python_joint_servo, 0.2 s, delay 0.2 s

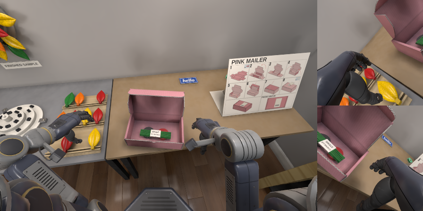R joints -6 -6 -3 141 -2 -99 2, 336 -159 921, 0 1 -100, 99 10 0, 93, tips 15 -7 124, 21 100 126, 4 101 125, -13 101 121, -28 100 105. L joints 29 2 21 128 48 -100 -47, 367 300 934, 25 -9 -96, -91 32 -26, 75, tips 15 -2 124, 21 -92 125, 4 -92 125, -13 -92 121, -28 -94 107. Torso joints 577. Base. Head 0 52. Camera 106 0 1431, 61 0 -79, 0 -100 0
right.servo_j([-0.112, -0.101, -0.046, 2.463, -0.031, -1.719, 0.038])
right.gripper.move(0.093)
right.move_thumb(0.015, -0.007, 0.124)
right.move_index(0.021, 0.100, 0.126)
right.move_middle(0.004, 0.101, 0.125)
right.move_ring(-0.013, 0.101, 0.121)
right.move_little(-0.028, 0.100, 0.105)
left.servo_j([0.505, 0.038, 0.360, 2.227, 0.836, -1.749, -0.820])
left.gripper.move(0.075)
left.move_thumb(0.015, -0.002, 0.124)
left.move_index(0.021, -0.092, 0.125)
left.move_middle(0.004, -0.092, 0.125)
left.move_ring(-0.013, -0.092, 0.121)
left.move_little(-0.028, -0.094, 0.107)
torso.move(0.577)
base.move(0.000, 0.000, 0.000)
head.move(0.001, 0.909)

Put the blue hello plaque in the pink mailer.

right.servo_j([0.002, 0.119, 0.076, 2.255, 0.050, -1.734, -0.069])
right.move_thumb(0.015, -0.008, 0.124)
right.move_index(0.021, 0.100, 0.125)
right.move_ring(-0.013, 0.102, 0.121)
right.move_little(-0.028, 0.101, 0.105)
left.move_little(-0.028, -0.093, 0.108)
